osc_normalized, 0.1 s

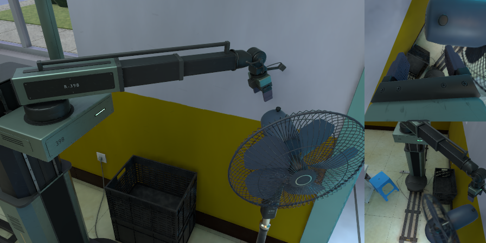R 678 583 1222, 25 24 -94, 68 -74 0, 74. Base. Camera 815 -568 1782, -35 77 -54, 91 41 0

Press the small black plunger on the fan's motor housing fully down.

[-0.074, -0.008, -0.002, -0.007, -0.001, 0.019, -1.00, 0.000, 0.000, 0.000]
